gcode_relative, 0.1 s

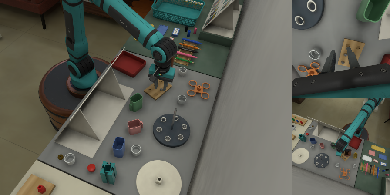R 689 -33 96, 1 1 -100, -95 -31 -1, 30. Base. Camera 1050 -690 932, -35 52 -78, 81 58 3

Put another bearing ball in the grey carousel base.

G91 G1 X-4.4 Y10.2 Z-7.1 A-0.3 B0.0 C2.0 S30.4
